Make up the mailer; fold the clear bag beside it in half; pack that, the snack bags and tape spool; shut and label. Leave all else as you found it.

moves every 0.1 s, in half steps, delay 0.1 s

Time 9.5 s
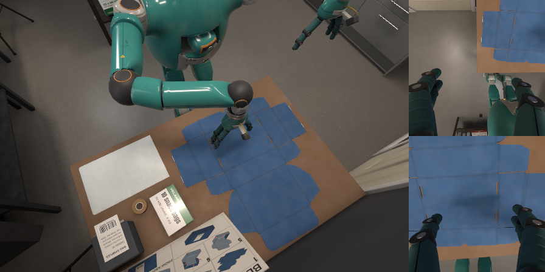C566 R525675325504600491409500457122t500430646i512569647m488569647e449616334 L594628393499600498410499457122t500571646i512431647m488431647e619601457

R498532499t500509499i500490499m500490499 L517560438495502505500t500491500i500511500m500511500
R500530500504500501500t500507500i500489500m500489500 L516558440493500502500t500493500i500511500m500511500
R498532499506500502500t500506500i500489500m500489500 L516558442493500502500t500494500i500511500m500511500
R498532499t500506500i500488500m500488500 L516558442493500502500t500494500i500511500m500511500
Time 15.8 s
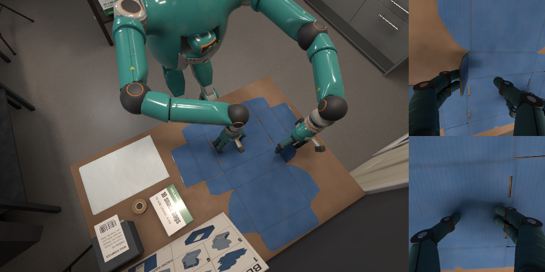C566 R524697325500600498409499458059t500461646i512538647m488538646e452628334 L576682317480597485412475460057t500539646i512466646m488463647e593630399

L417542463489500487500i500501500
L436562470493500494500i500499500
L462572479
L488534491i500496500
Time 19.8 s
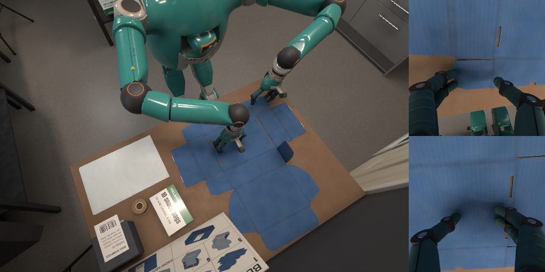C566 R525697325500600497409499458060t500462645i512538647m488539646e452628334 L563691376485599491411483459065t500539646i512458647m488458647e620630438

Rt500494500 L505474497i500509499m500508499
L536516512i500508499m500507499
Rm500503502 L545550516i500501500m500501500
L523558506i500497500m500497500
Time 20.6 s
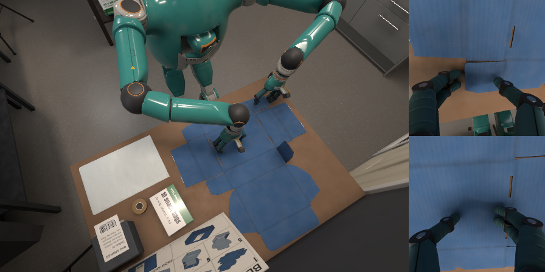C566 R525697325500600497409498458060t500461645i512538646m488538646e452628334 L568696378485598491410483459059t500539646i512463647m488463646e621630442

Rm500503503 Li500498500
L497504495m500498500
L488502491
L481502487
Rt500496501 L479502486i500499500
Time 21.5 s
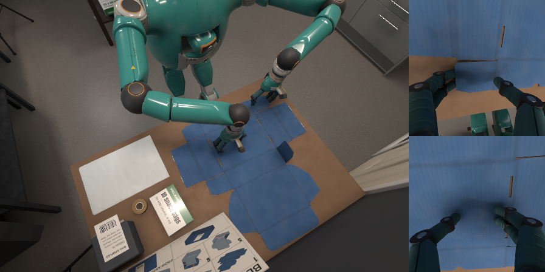C566 R525697325499600497409498458060t500461645i512538647m488539646e452628334 L564693376485599492411483459067t500539646i512455647m488455647e620630438

L466450480493502517500i500509500e496482493
L453456473i500507500m500505500
Rt500496501 L435472464503500497500m500504499
L418492457508500486500
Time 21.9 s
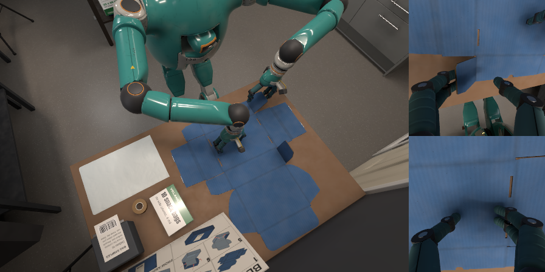C566 R525697325500600497409499458060t500462646i512538646m488539647e452628334 L556683373476596487412473460059t500539646i512463647m488463647e619627436

Rm500502502 L413516454509500484500i500502500m500500499
Rt500496500 L418542457i500501500m500499500
Rt500496500 L438560469i500499500m500498501
L464568480m500497501e473534470
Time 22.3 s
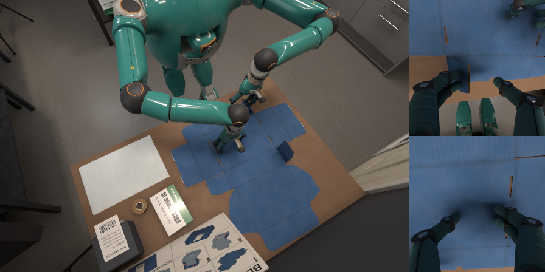C566 R525697325500600498409499458060t500461646i512538646m488538647e452628334 L538685364485598492410483459057t500539646i512465647m488465646e606630413

L488532491496500499500
L502464499492500498500i500499500
L519422497492500498500i500498500m500499500
L538414490
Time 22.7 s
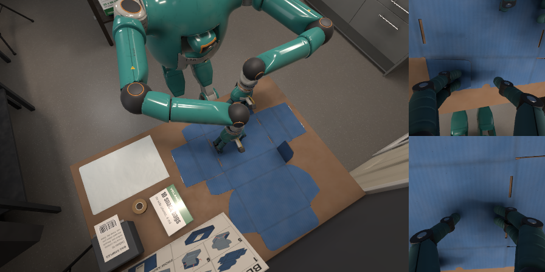C566 R525697325500600497409499458060t500461645i512538646m488539646e452628334 L533689362486598489410483459059t500539646i512464647m488462647e603632410

L559428481
Rm500502503 L576442473i500499500
L587464476502500501500
L595490484
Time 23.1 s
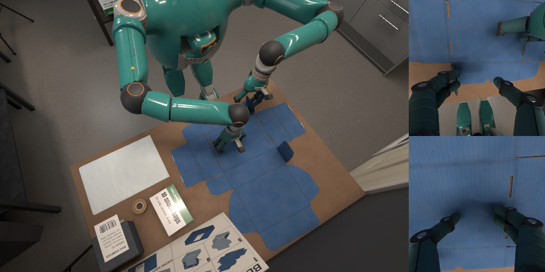C566 R525697325500600497409499458060t500461645i512538646m488539646e452628334 L545673359486598487410482460060t500539646i512463647m488462647e608623415

L600508492502500501500
L602518499
L601524501502500501500
Rt500497501 L601524501e522500548
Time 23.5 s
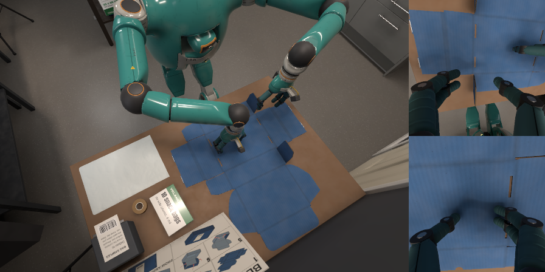C566 R525697325500600497409499458060t500461645i512538646m488538646e452628334 L566672358486598489410483460060t500539646i512462647m488462647e615623426

L598530500502500501500e518502542
L593542500e513510535
Rm500502502 L580558497502498501500
L563576496504498501500
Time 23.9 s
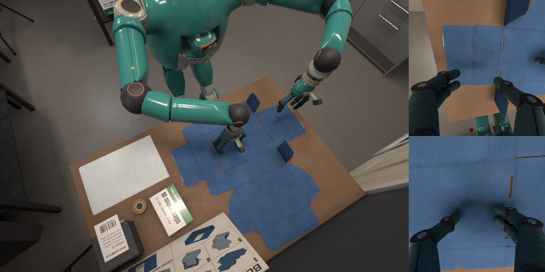C566 R525697325500600497409499458060t500461645i512538646m488538647e452628334 L587679359485598490410482460060t500539646i512462647m488462647e619624435

L538578496
Rm500501502 L516570494
L504548495500500500500
L499522496
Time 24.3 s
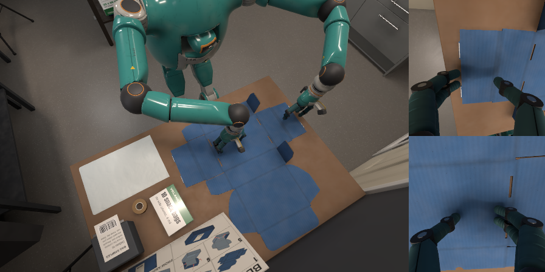C566 R525697325500600497409499458060t500461645i512538646m488539646e452628334 L597694359485598491411483459060t500539646i512462647m488462647e619631436

L499510496
hold
hold
L493508494
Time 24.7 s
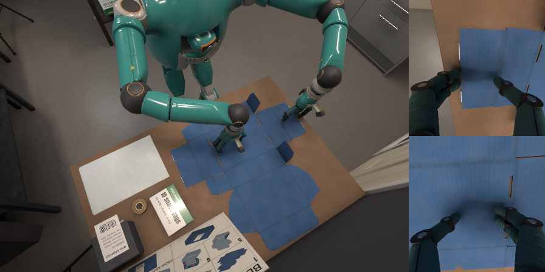C566 R525697325500600497409499458060t500461646i512538646m488539646e452628334 L597696359485599491411483459060t500539646i512463646m488463646e619632436

L488506491
L487504488
L485504488
L483502487m500501501
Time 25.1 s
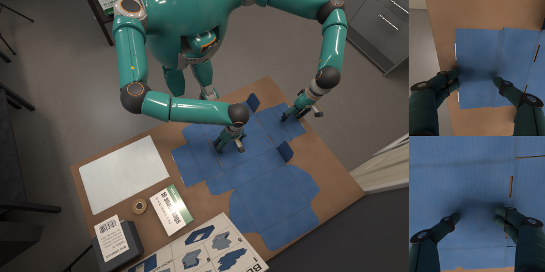C566 R525697325500600497409499458060t500461646i512538646m488539646e452628334 L595696358486599492410483459061t500539646i512461647m488461646e618632435

L480502488
Rm500500503 L484498489m500504501
L486492492i500507500m500507500
L488478492i500509500m500510500
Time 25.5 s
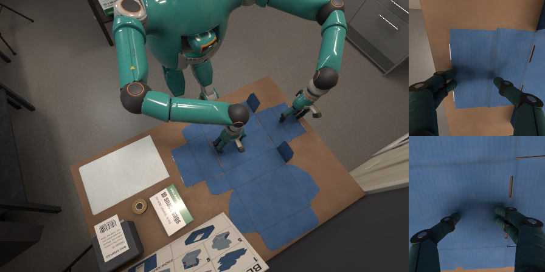C566 R525697325500600497409499458060t500461645i512538646m488539646e452628334 L593695357486599492410484458067t500539646i512455647m488455647e618632433

L486464490i500512500m500512499
L478458488i500513499m500513499
L476458487i500515499m500515499
L504476499i500516498m500516498
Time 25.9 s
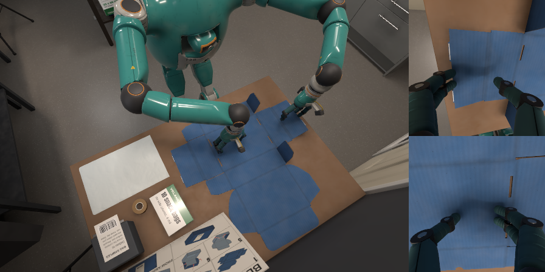C566 R525697325500600497409499458060t500461646i512538646m488539647e452628334 L592688356486599492411484458067t500539646i512455647m488455647e618629433

L534500513i500516498m500516498
Rt500497500 L539528515i500512498m500513498
L528548510i500501500m500501500
Rm500500502 L512554501i500494501m500493501
